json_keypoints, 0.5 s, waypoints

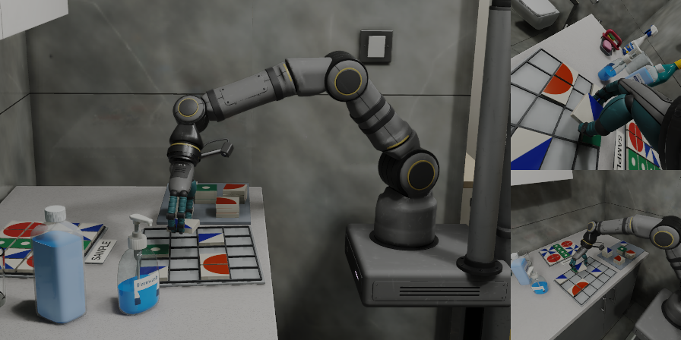R 528 194 986, 0 0 -100, 22 97 -1, 46, tips 13 9 104, 18 68 105, 3 69 105. Base. Camera 416 1590 1490, -2 -96 -27, -100 2 1
{"arm": {"points": [528.4, 194.5, 1105.7, 520.6, 161.5, 985.9, 535.5, 226.3, 985.5], "thumb": [12.7, 9.3, 104.5], "index": [17.9, 68.0, 105.2], "middle": [3.2, 68.6, 104.8]}, "base": [0.0, 0.0, 0.000]}

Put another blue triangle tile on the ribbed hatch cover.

{"arm": {"points": [522.1, 292.3, 1066.2, 523.6, 265.9, 946.4, 520.1, 317.5, 946.1], "thumb": [13.0, 20.8, 103.6], "index": [17.7, 60.6, 104.5], "middle": [3.3, 64.1, 104.1]}, "base": [0.1, 0.0, 0.000]}
